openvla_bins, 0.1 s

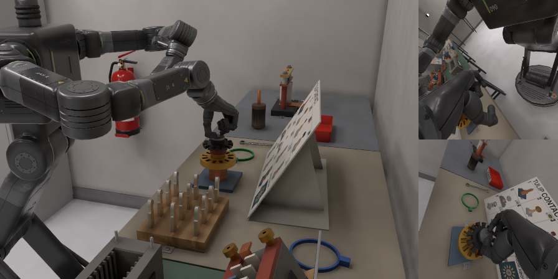R 27 -5 1115, 1 94 34, 75 -24 62, 6, tips 18 32 106, 18 62 108, 6 43 72, -10 41 62, -22 40 57. L -151 -126 1261, 2 93 36, 55 -31 78, 29, tips 16 -16 107, 16 -78 108, 6 -43 74, -10 -40 66, -21 -39 59. Base. Camera 1430, -1 -93 -36

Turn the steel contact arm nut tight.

128 127 129 128 98 116 17 128 128 128 128 128 128 128 128 128 128 128 128 128 128 129 128 128 128 128 128 128 79 128 128 128 128 128 128 128 128 128 128 128 128 128 128 128 128 128 128
